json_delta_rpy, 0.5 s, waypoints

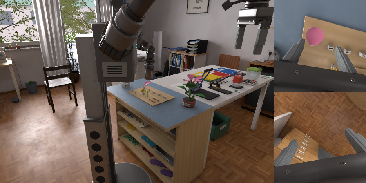R 530 -344 591, 0 0 -100, 0 100 0, 110. L 218 787 148, 1 -1 -100, 65 -76 1, 70. Base. Camera 196 -957 681, -6 92 -38, 100 5 -2

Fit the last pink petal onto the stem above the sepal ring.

{"right": {"position": {"x": 0.8, "y": -0.5, "z": -0.5}}, "left": {"position": {"x": -11.4, "y": 10.7, "z": -26.1}, "rotation": {"roll": 0.4, "pitch": 0.5, "yaw": -1.6}}}
